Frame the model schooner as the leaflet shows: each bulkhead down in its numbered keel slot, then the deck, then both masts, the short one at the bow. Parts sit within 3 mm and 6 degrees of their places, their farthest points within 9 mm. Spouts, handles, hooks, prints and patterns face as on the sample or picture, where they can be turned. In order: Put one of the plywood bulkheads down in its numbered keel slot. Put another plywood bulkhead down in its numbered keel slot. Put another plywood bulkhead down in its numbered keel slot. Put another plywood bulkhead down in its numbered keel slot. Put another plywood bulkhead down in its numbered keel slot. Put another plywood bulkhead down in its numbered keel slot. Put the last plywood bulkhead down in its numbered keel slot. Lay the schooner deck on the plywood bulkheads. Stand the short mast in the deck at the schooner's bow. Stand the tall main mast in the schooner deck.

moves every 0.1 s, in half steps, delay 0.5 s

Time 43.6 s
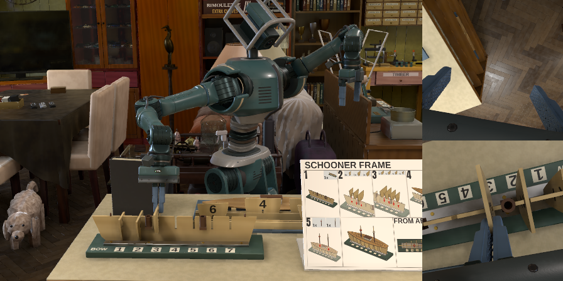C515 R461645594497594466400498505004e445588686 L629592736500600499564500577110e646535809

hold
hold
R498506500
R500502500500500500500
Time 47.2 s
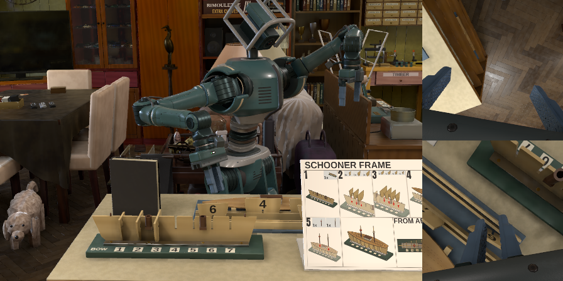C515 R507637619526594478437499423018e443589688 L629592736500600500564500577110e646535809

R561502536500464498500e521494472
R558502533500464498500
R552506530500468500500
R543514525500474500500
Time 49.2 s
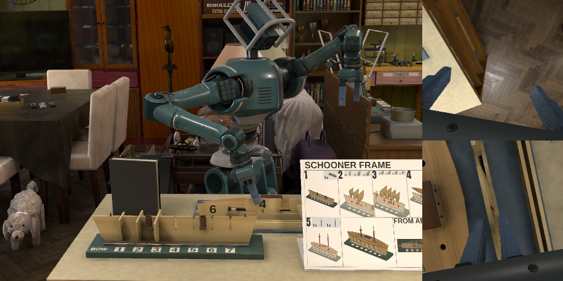C515 R535655637534594498494500400018e453582675 L629592736500600500564500577110e646535809

R500500502500500502500
hold
R500500500
hold
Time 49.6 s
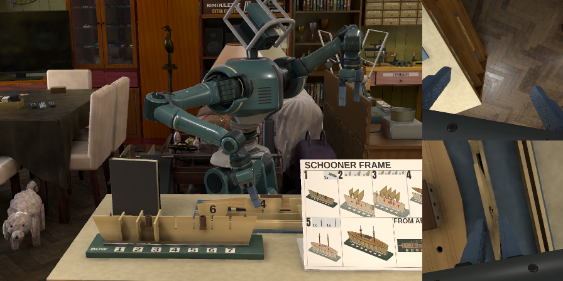C515 R535656637534594497494499400017e454582674 L629592736500600500564500577110e646535809

hold
hold
R500478500
R500454500
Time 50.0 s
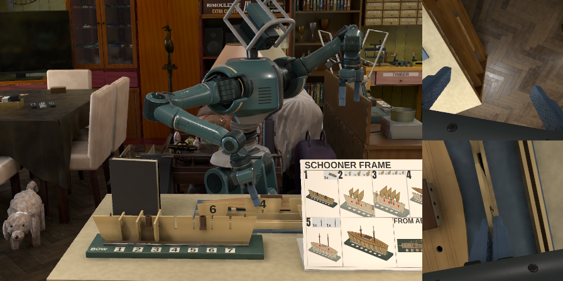C515 R535656637534594497494499400004e454582674 L629592736500600500564500577110e646535809

R500424500500500498500e488510514
R500406500e488514514
R494410499500502500500
R489428493500508500500
R479454484500516500500
R471476476502522500500
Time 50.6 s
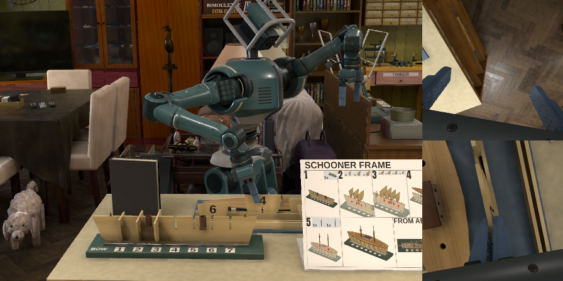C515 R535649637534594497494499400004e452583676 L629592735500600500564500577110e646535809

R459490467502530500500
R452494461500536500500
R448496460500540500500e484514521
R450496462500538500500e490514516
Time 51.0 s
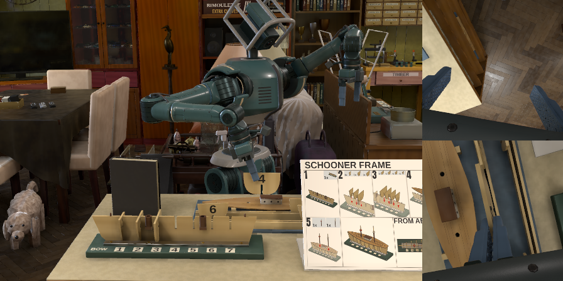C515 R533632636534594495490499401004e450585678 L629592736500600500564500577110e646535809

R448496460500538502500e490510514
R448496460500538502500e493506511
R448496460500540500500
R448494460498540500500
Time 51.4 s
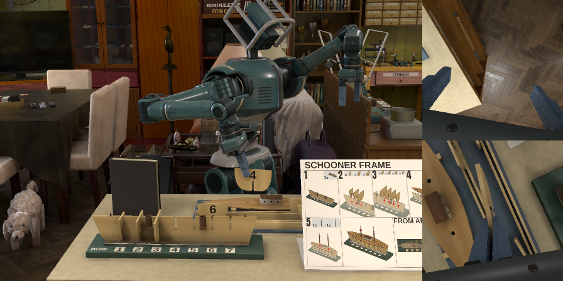C515 R524629629532594488467499406004e447587682 L629592736500600500564500577110e646535809

R448496462500538500500
R448496462500538502500
R448496462500538502500e500506502
R448496462500538500500
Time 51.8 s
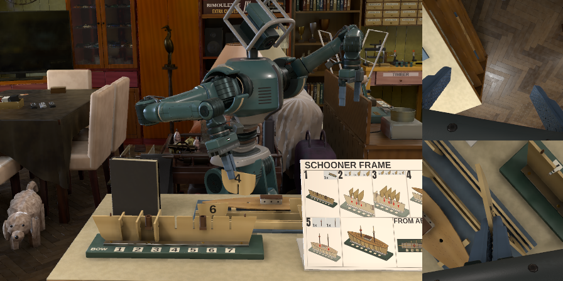C515 R513628620527594480441499419004e445588685 L629592736500600499564500577110e646535809

R448496462500538500500
R448494462500538502500
R448494462500538502500
R448494462500538500500
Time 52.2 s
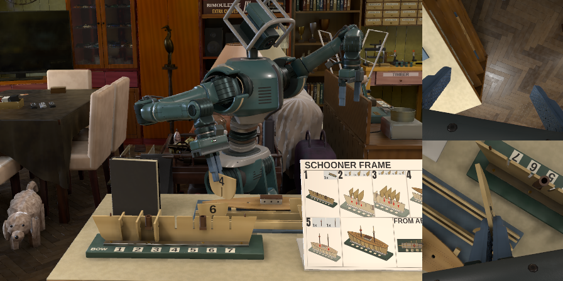C515 R502627612520594472420499439004e445588686 L629592736500600500564500577110e646535809

R448496462500538500500
R449498464500538500500e509498488
R453504467500534502500e509500490
R463512474500528502500e509498488
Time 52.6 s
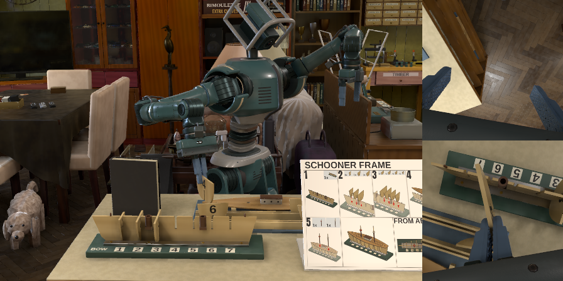C515 R490626604511594468407499464004e445587685 L629592736500600500564500577110e646535809

R477520484500518500500
R487526493500508500500
R495518497
hold
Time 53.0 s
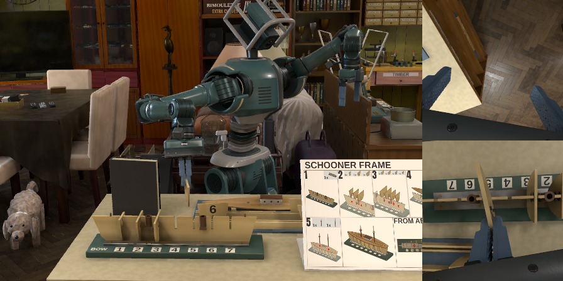C515 R479625596502594466400499492004e447586682 L629592736500600499564500577110e646535809

hold
hold
R498508500498502500500
R497516497
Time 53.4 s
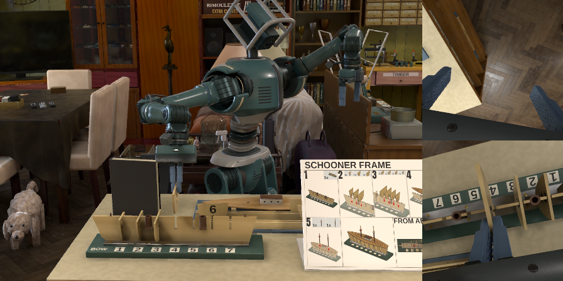C515 R474630593497594466400499504004e448586682 L629592736500600500564500577110e646535809

R499520498
R500520500
R500524500
R498530500
R498532500
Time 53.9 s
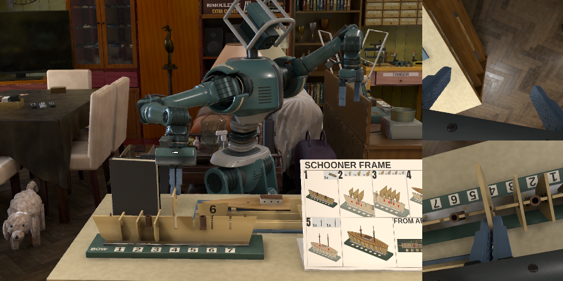C515 R474631593497594465400499504004e448586682 L629592736500600500564500577110e646535809

R499526498
R500518500
hold
hold
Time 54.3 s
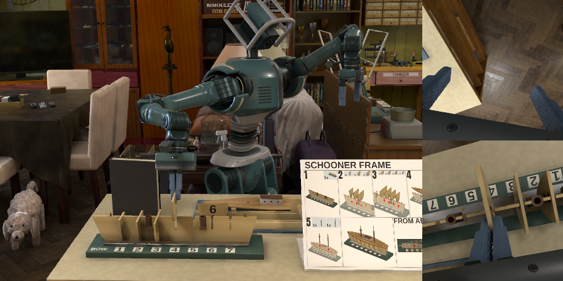C515 R474635593497594465400499504004e447586682 L629592736500600499564500577110e646535809

hold
R498510500
R499520498501502502500
R499530498
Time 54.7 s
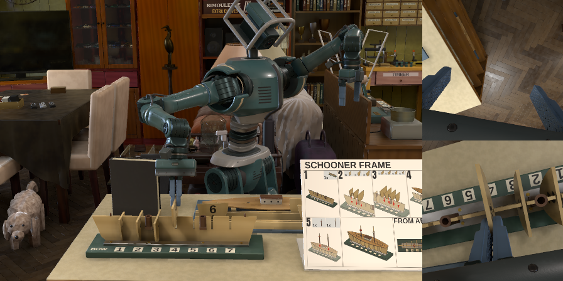C515 R474639593497594465400499504004e447586682 L629592736500600499564500577110e646535809

R498536500502500500500
R498538500
R499540498e502504499
R499536498e506506493
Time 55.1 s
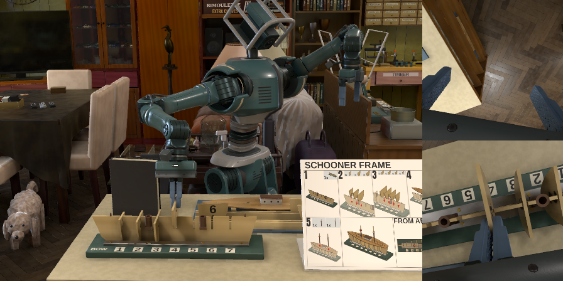C515 R474640593498594465400499504004e448586682 L629592736500600499564500577110e646535809

R499530498
R499520498
hold
R499510498
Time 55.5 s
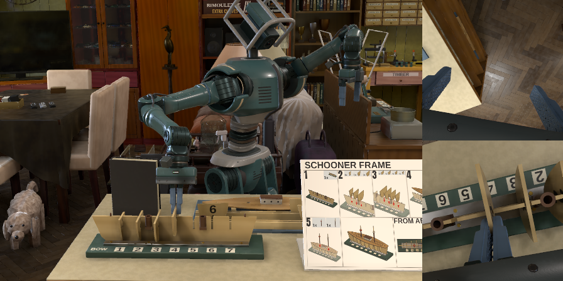C515 R474646593497594465400499504004e448586681 L629592736500600499564500577110e646535809

hold
hold
R499512498
R499514498
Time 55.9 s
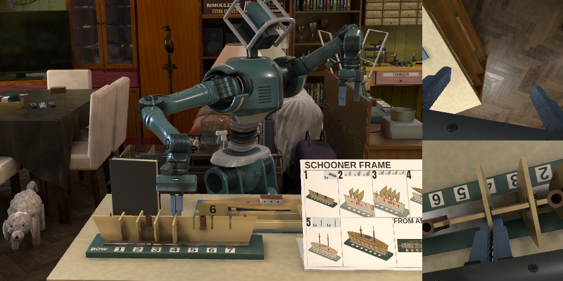C515 R474650593497594465400499504004e448586681 L629592736500600499564500577110e646535809

R499516498
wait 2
R498508500
R500502500500500500500
R500500500
R500500500500500500511
hold
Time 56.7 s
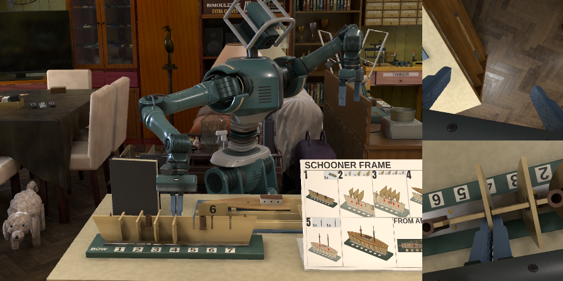C515 R474650593497594465400498504004e448586681 L629592736500600499564500577110e646535809

hold
hold
hold
hold
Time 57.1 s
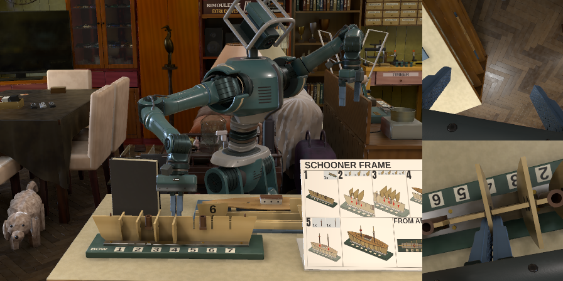C515 R474650593497594465400499504004e448586681 L629592736500600500564500577110e646535809

R500480500
R502456500500500500503
R505440503500498500500
R511438505500494500500
R526456511500486500500e497506505
R545478518500480500500e500508500
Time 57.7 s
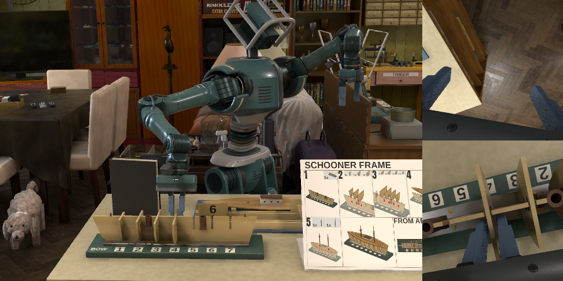C515 R474650593497594465400498505015e448586682 L629592736500600500564500577110e646535809

R563494527500472500500
R578500532500464500500
R582502533500462498500
R586502534500460498500
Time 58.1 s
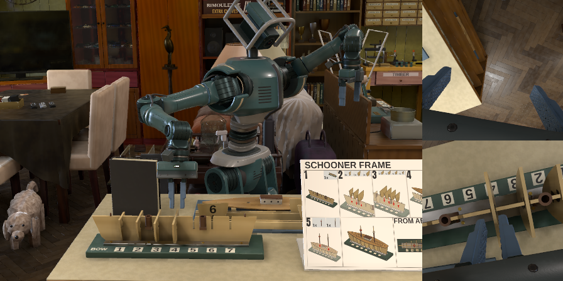C515 R476637593498593464400499501018e447586683 L629592736500600500564500577110e646535809

R586502536502462500500e509502490
R584502536500462500500e512502486
R584502536500462498500
R583504538502460499500
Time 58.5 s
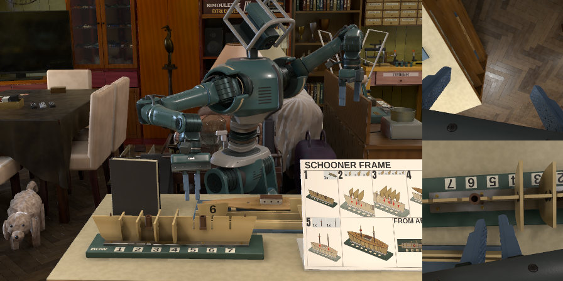C515 R490636599506593465402498479018e447586682 L629592736500600500564500577110e646535809

R582502535500462500500
R586500536500462500500
R583502538500460500500
R583502538500460498500
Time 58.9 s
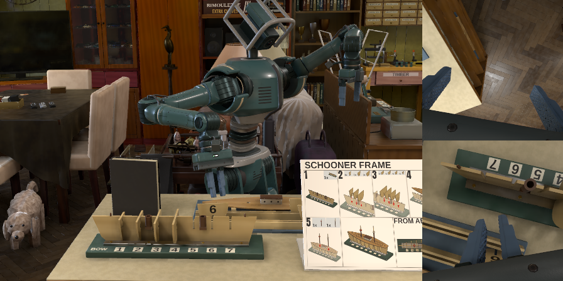C515 R509636607516594468412499452018e449585679 L629592735500600500564500577110e646535809

R583502538500462498500
R583502538500462500500
R583500538500462500500
R583500538500460500500
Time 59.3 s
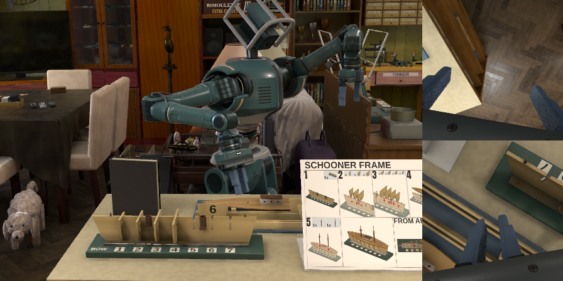C515 R527637615524594475430499429018e454582674 L629592736500600500564500577110e646535809

R581502537502462500500
R580502535502462499500
R574506533500464498500e558480474
R565512529500470500500
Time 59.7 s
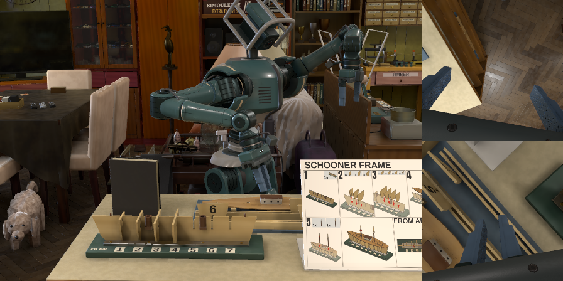C515 R545638623530594483453499412018e463578666 L629592736500600500564500577110e646535809

R543518519500480500500
R522524512500490500500
R507516504
hold
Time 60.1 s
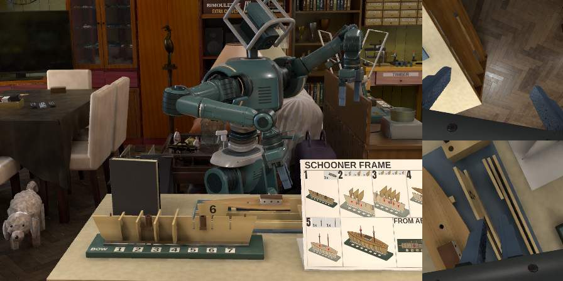C515 R562638630534594494480500402018e475574659 L629592736500600500564500577110e646535809

R500500500
R500500500
R500504500
R493516502500498500500
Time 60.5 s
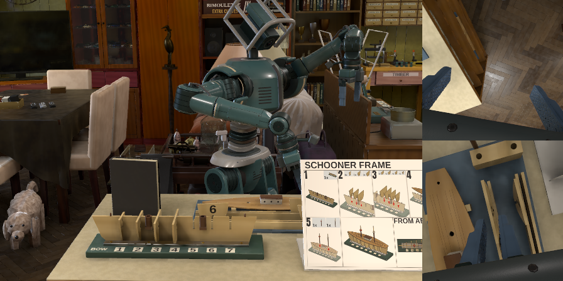C515 R571642634534594498493500400018e482573657 L629592735500600500564500577110e646535809

R489530503
R489544503
R493550502
R498542500
R500532500
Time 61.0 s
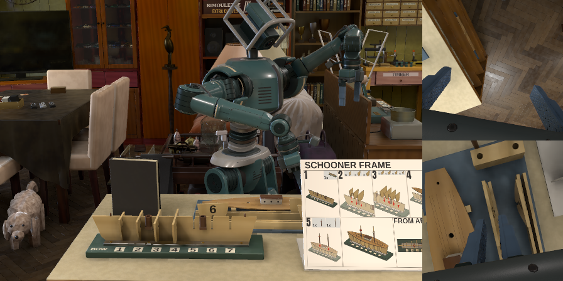C515 R571643634534594498493500400018e481573657 L629592736500600500564500577110e646535809

R500518500
hold
hold
R500500500500500500482
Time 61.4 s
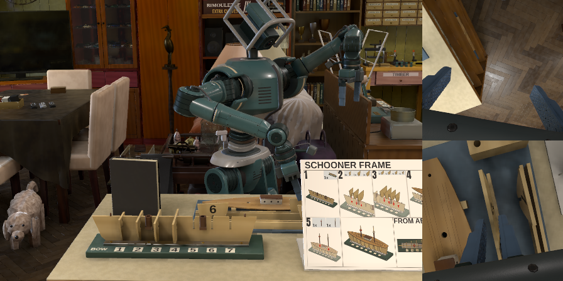C515 R569652635534594498494500400018e482576656 L629592736500600500564500577110e646535809

hold
hold
hold
hold
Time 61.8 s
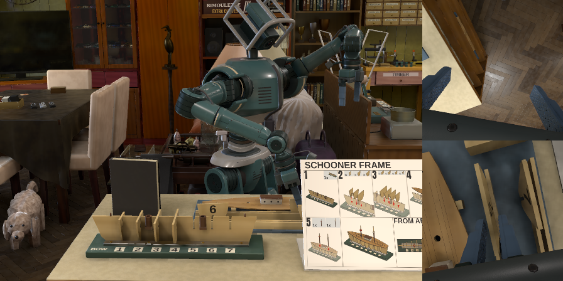C515 R569656635534594498494500400018e483576656 L629592736500600500564500577110e646535809

hold
R500478500
R500454500
R500426500
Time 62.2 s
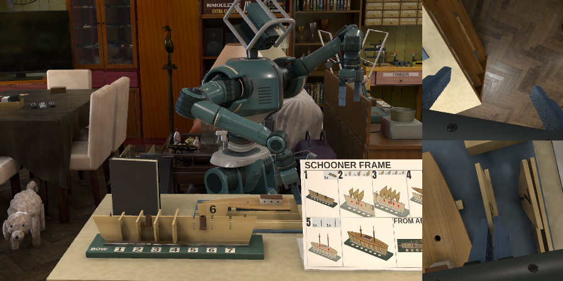C515 R569656635534594498494500400004e483576656 L629592736500600500564500577110e646535809

R500408500
R492410498500502500500e483482508
R485424494500506500500e477484511
R471452484500516500500
R456478476500526500500
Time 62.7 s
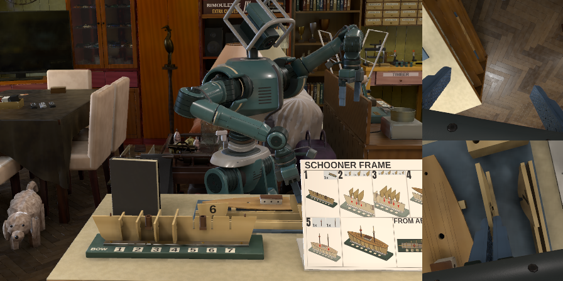C515 R569649635534594498494500400004e480575657 L629592735500600500564500577110e646535809

R444492469500532500500
R435494465500536500500
R431494462500538500500
R431496462500538502500
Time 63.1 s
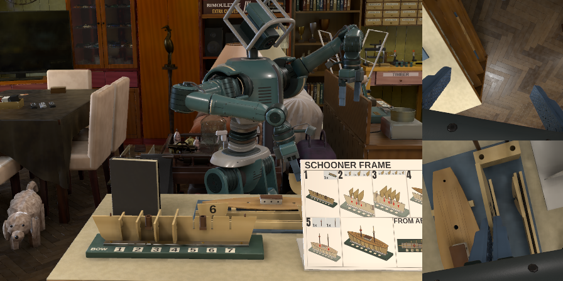C515 R566631634534594496490499400004e475572659 L629592736500600500564500577110e646535809

R431498462500538502500
R431496462500538500500
R431496464500538500500
R431496464500538500500
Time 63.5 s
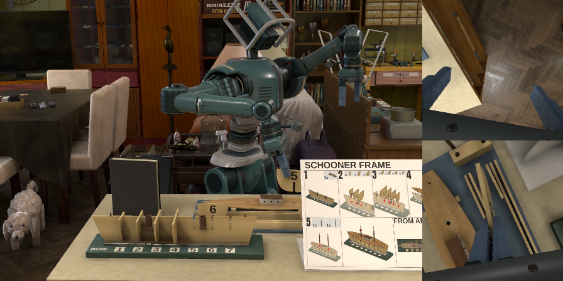C515 R554629627532594488466500406004e465576665 L629592736500600500564500577110e646535809

R431496464500538500500
R431496464500538500500
R429496461500538502500e483516518
R429496463500538502500e486516515
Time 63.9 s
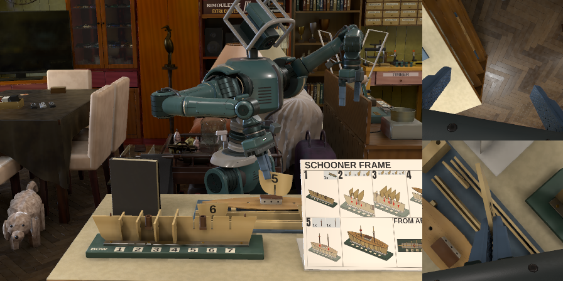C515 R539628619528594479441500419004e458580670 L629592736500600500564500577110e646535809

R431494464500538500500e491512510
R431496464500538500500
R430496466500538500500
R428496465500538502500
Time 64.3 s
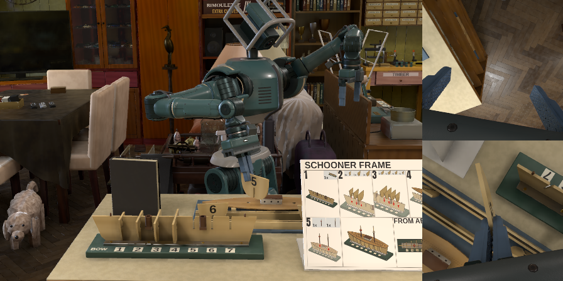C515 R523627611521594472420500439004e453583675 L629592736500600500564500577110e646535809

R430496466500538502500
R432496466500538502500
R440504470500534500500
R449512474500528500500
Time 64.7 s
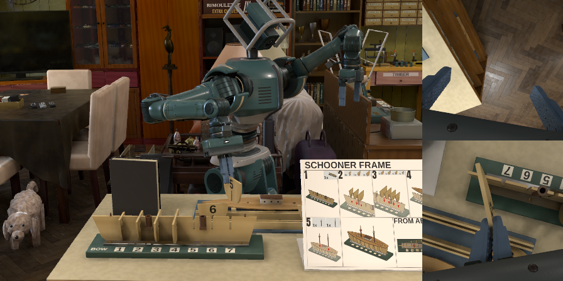C515 R508626603512594468407500464004e451585677 L629592736500600500564500577110e646535809

R467522483500518500500e502508499
R484526490500510502500e502508499
R493518496e500502500
R498506500
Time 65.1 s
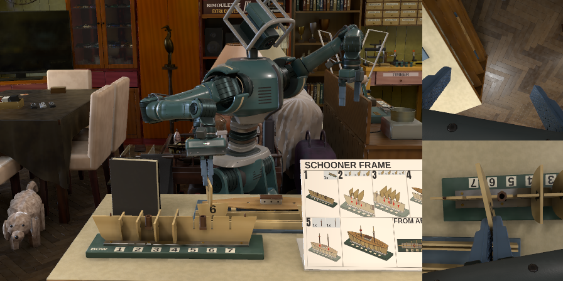C515 R493625596502594465400499492004e451584678 L629592736500600500564500577110e646535809

hold
hold
R500510500
R499522498
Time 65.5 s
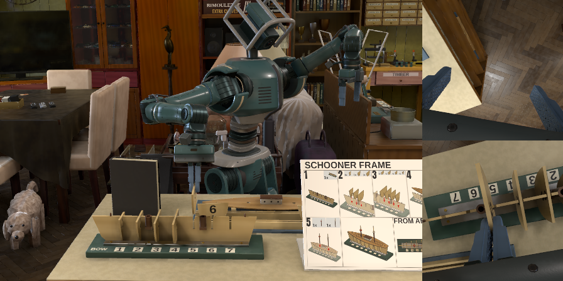C515 R487630593497594466400499504004e451585678 L629592735500600500564500577110e646535809

R499530498
R500530498498500500500
R498534500
R498534500
